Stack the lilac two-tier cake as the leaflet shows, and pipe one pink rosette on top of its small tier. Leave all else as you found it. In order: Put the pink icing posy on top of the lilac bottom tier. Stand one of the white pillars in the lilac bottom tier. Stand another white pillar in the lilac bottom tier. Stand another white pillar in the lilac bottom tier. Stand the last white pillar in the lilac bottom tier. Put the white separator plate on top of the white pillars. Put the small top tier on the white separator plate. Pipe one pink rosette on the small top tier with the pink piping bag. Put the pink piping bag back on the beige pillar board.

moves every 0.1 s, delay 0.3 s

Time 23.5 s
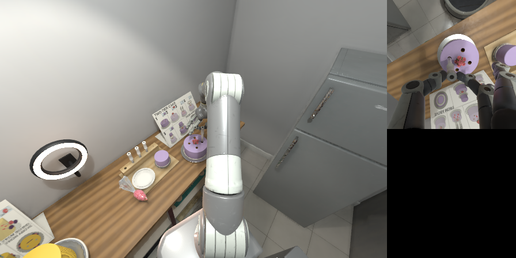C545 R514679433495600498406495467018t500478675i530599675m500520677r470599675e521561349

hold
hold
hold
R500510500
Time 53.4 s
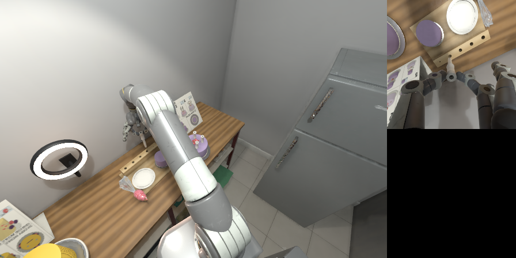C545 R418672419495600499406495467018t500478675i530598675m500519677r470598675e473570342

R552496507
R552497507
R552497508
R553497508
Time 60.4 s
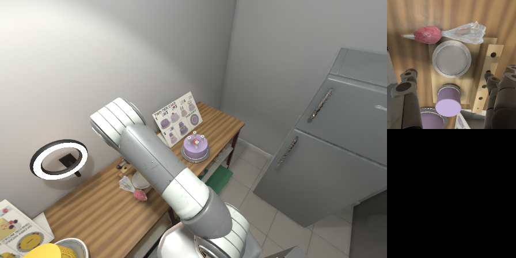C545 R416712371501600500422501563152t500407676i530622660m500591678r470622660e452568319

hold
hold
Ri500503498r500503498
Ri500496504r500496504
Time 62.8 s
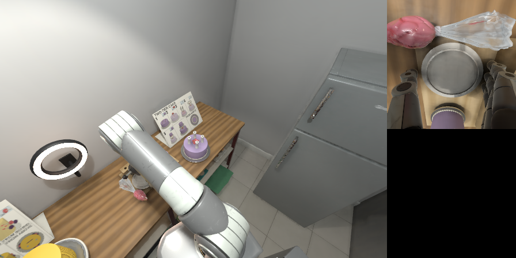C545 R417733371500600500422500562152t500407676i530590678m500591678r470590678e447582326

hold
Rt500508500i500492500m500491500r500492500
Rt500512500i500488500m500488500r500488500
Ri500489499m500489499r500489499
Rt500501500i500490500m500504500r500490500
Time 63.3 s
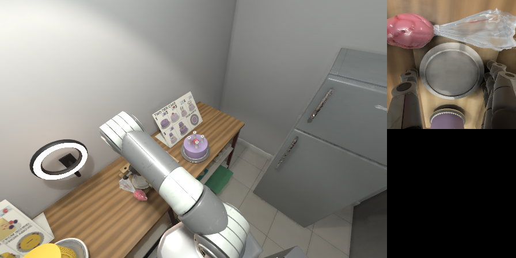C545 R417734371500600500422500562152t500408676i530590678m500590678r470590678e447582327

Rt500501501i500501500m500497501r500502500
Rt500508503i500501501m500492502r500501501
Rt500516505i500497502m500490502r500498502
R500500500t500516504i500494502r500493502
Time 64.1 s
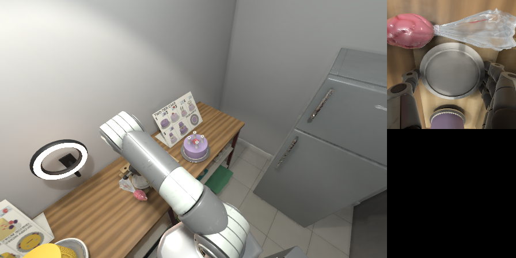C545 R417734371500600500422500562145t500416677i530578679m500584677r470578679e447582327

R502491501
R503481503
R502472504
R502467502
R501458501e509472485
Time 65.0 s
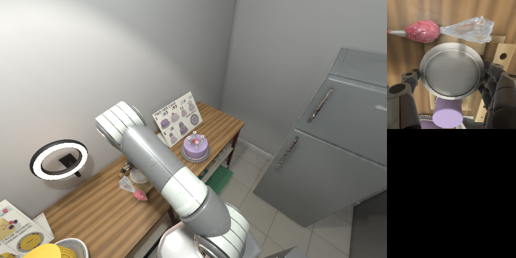C545 R418712372500600501422499562145t500416676i530578678m500584677r470578679e454566320

R513482504490491508500e533490524
R514486504488490509500
R516487504488490510500
R517488504488490510500
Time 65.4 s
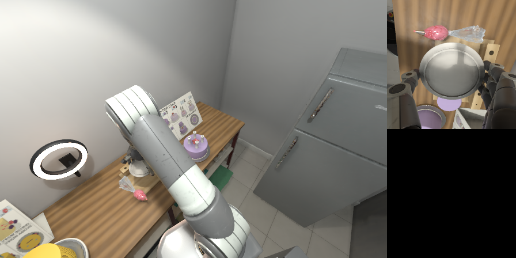C545 R423698373492599490416498554145t500416676i530578678m500584677r470578679e467557324

R517488504488490510500
R517488504488489510500
R518489504487489510500
R518489504487490510500
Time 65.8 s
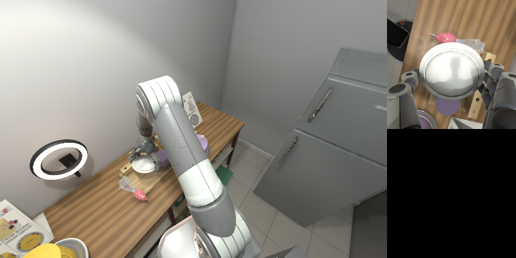C545 R430693374481594471409494541145t500416676i530578678m500584677r470578679e480557335

R518489505488490510500
R518489504488490510500
R517489504488490510500
R517490504488490509500
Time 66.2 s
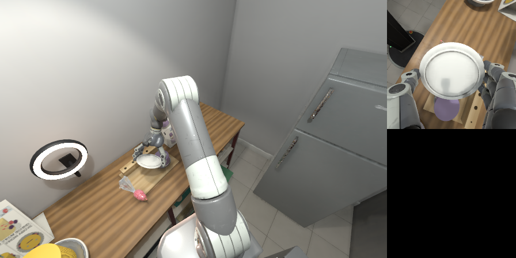C545 R438687375474584452405486527145t500416676i530578678m500584677r470578679e491562345

R517490504488490509500
R516490503488490509500
R514491503490492508500m500487503r500495501
R510494502492494506500
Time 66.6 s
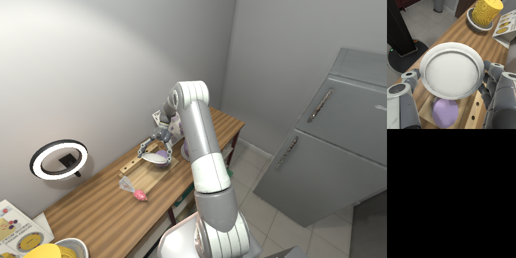C545 R446682377472570434404475515145t500416676i530577678m500584677r470578679e499571353

R506497501495496503500
R502499500497498501500
hold
hold
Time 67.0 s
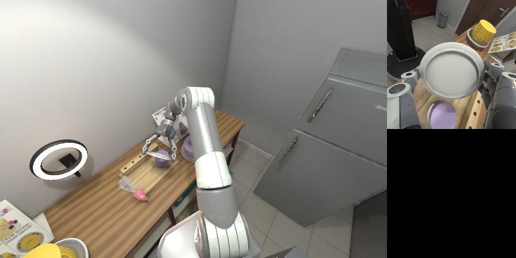C545 R450678377473559424406468509144t500416676i530577678m500583677r470578679e503578358

hold
R505500505502502498500
R511500511505504496500
R518499516509507494500
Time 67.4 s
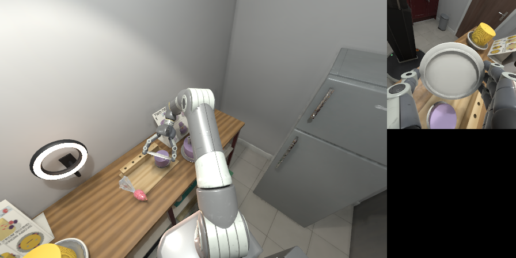C545 R450679377473558423406468509144t500416676i530577678m500583677r470578679e503579359

R522500520511509491500
R523500523511509490500
R523500524512510490500
R524501524512510490500e498480486
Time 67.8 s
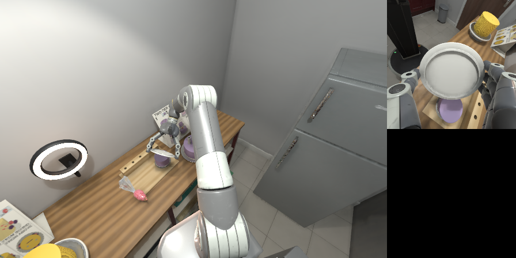C545 R458679385472569434404476515144t500416676i530577678m500583677r470578679e505573356

R524500523512510490500
R523500523512510490500
R523500524513509490500
R524501523513509490500
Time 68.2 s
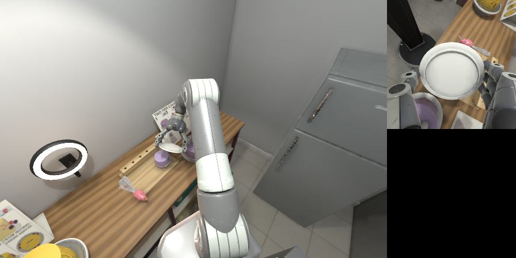C545 R468680396475584451405487527144t500416676i530577678m500583677r470578679e504565351

R524501523512510490500
R524501524512510489500
R523501524513510489500
R522501523513510490500
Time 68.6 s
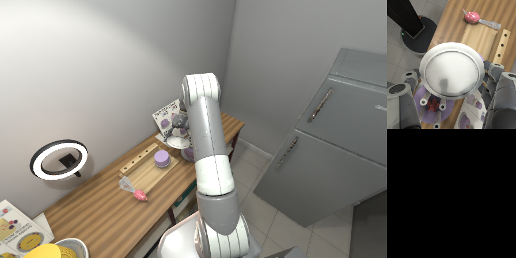C545 R479681407482594471408495540144t500416676i530577678m500583677r470578679e504560346

R523501523512509490500i500494502m500486504
R525504525510508491500
R526509527509507492500
R527517528
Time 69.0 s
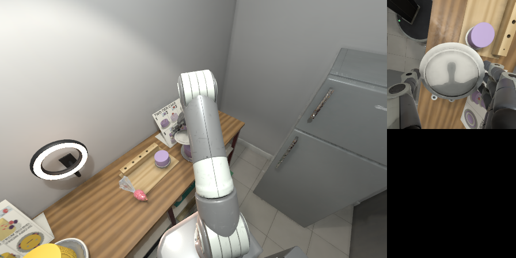C545 R490681418495599491415500553144t500416676i530578678m500583677r470578679e501557343

R524523526
R516524516
R506521505
R500511500
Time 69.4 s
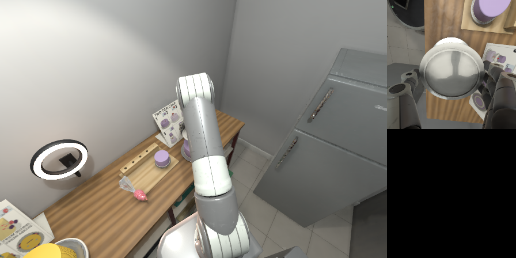C545 R501688430501600498419502559144t500416676i530578679m500583678r470578679e501564349

R499503499
hold
R500500500501500500500
hold
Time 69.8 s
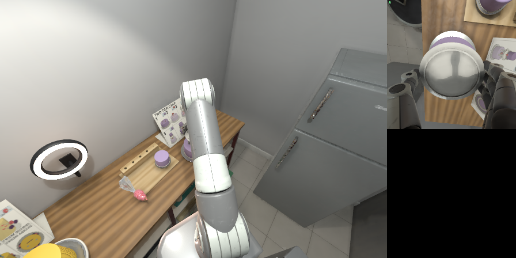C545 R503694432501600498419502559144t500416676i530578679m500583678r470578679e502568352

hold
hold
R501502499
R501503498
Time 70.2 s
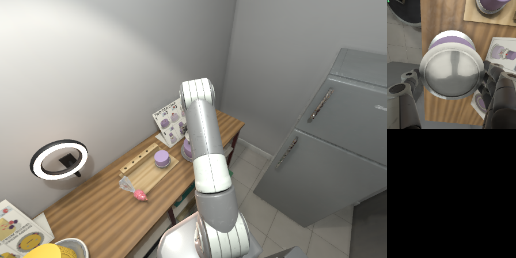C545 R503694432501600499419501559144t500416676i530578679m500583678r470578679e502567352

R500504498
R500505499
R500505500
R500504500
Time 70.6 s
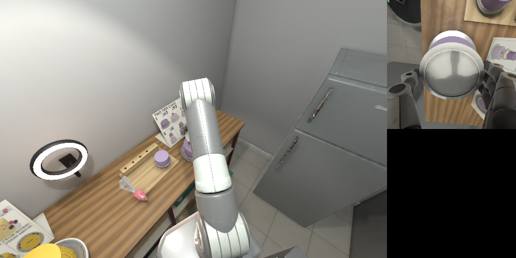C545 R503695431501600499419501559144t500416676i530578679m500583678r470578679e502567352

R500504500
R500505500
R500505500
R500504500
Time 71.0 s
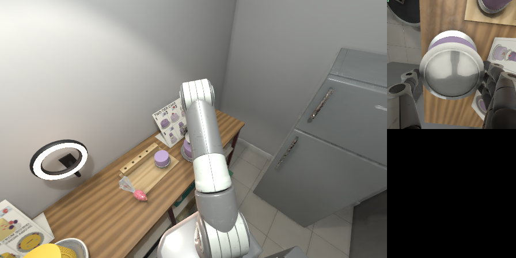C545 R503697431501600499419501559144t500416676i530578679m500583678r470578679e502569353

hold
hold
Rt500511503i500496501m500489503r500497501
Rt500504501i500499500m500496501r500499500
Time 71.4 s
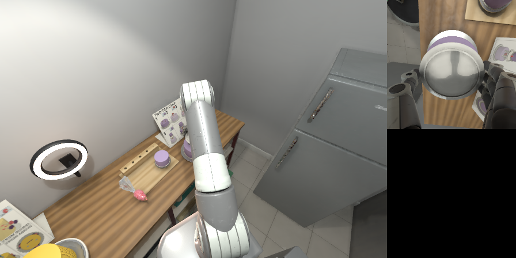C545 R503699431501600499419501559146t500415676i530578679m500584678r470578678e502570353

Rt500499500i500501500m500501500r500501500
Rt500498500i500502500m500502500r500502500
Rt500497500i500503500m500503500r500503500
R500498500t500496500i500504500m500503500r500504500
R500489500t500495501i500506501m500505501r500506501
R500477499t500502501i500497500m500494501r500496500
R496467497500499500500t500512500i500490500m500487501r500489500
R490464495500496500500t500511499i500491499r500490499
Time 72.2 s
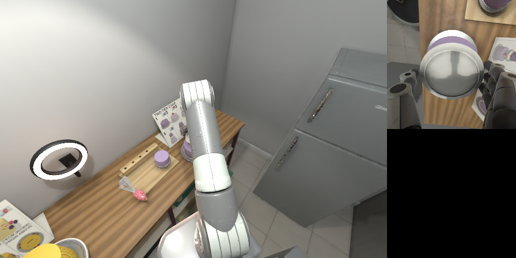C545 R503697431501600499419501559152t500409676i530584679m500590678r470584679e502569352

R480478491499490500500t500508498i500491499m500490499r500492499
R470496487499485500500t500507499i500497499m500492499r500497499e488493491
R465506484500483500500t500507500i500496500m500497500r500497500
R463507483500482500500t500501500i500499500
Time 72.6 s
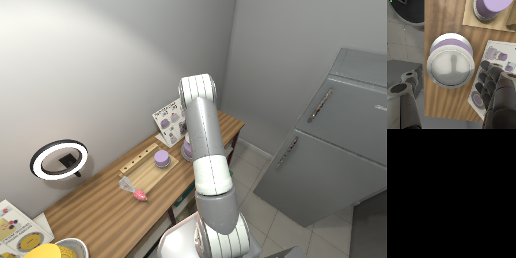C545 R498684429501600500415501552132t500420676i530573679m500575679r470572678e501561347

R464506482500482500500t500502501i500495500m500497500r500496500
R463506483500482500500t500503500i500499500m500498500r500499500
R463507483499482500500t500506500i500498500m500498500r500498500
R463507483499482500500t500503499i500501500r500501500
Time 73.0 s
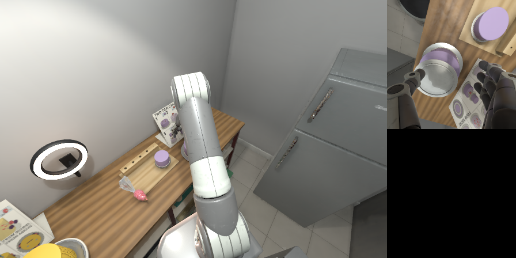C545 R482687421501600500404501527124t500424676i530569678m500571678r470569678e495559343

R464507483500482501500t500502500i500499500m500498500r500499500
R464507483500482501500t500499500i500501500m500500499r500501500
R463506483500482501500t500499500m500501500
R465508483500483500500m500501500
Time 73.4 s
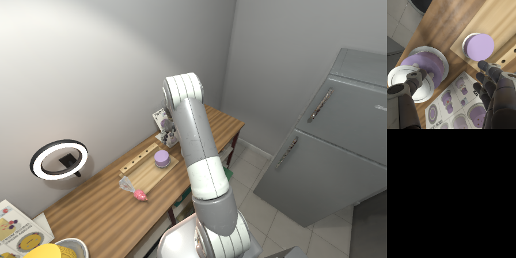C545 R466690414501600500400501499117t500429676i530568678m500569678r470568678e491559341

R469511485500483500500r500501500
R473516487500483501500
R479527490500489501500
R485535493500496501500
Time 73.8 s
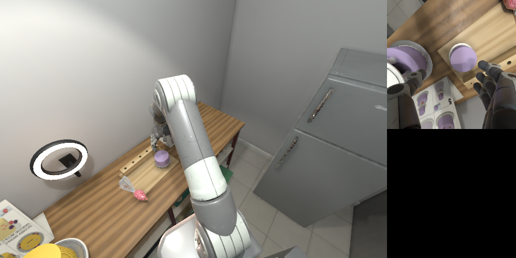C545 R450694407501600500404501471119t500428676i530569678m500570678r470569678e485560341

R492532497500499500500
R498522499
R501511499
hold
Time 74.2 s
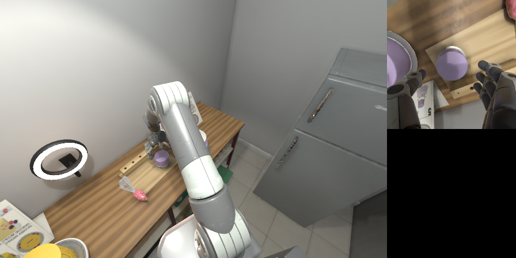C545 R444706403500600499408500461119t500428676i530569678m500570678r470569678e482566343

hold
hold
R500510500
R500521500
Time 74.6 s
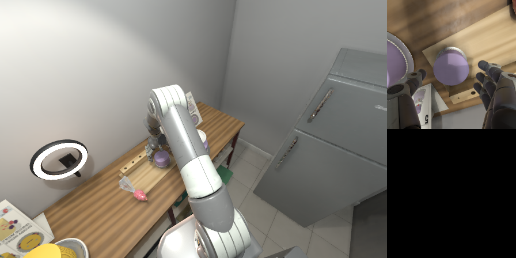C545 R443710403500600500408500461119t500428676i530569678m500570678r470569678e480570345

R499528501
R499528501e492518507
R500525500e493517506
R500519499e496513505
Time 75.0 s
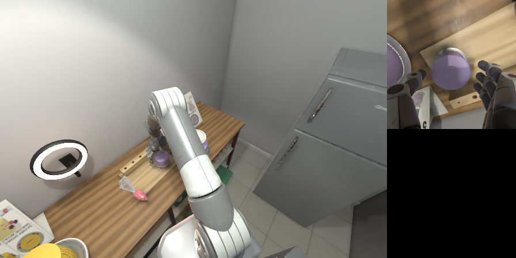C545 R443718403501600499408500462119t500428676i530569678m500570678r470569678e478575348

R500510499e499506503
Re499501500
R501500500
Rt500504500i500496500m500496500r500496500
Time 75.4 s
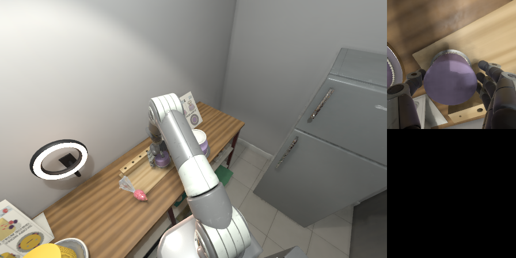C545 R443726403501600500408500461119t500428676i530569678m500570678r470569678e476581350

Rt500512500i500489500m500488500r500488500
R500500500i500489500m500488500r500488500
Rt500509500i500489500m500488500r500488500
Rt500505500i500488500m500488500r500488500
